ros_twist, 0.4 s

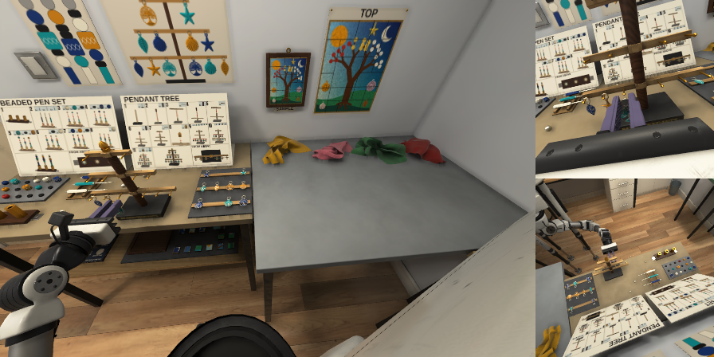R 745 217 87, 92 -36 -13, -36 -93 1, 14. Base. Camera 246 -37 482, 68 -33 -66, -44 -90 0

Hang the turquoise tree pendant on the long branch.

twist: {linear: {x: 0.032, y: -0.010, z: 0.001}, angular: {x: 0.00, y: 0.00, z: 0.02}}
gripper: {position: 0.000}
cmd_vel: {linear: {x: 0.000, y: 0.000}, angular: {z: 0.000}}
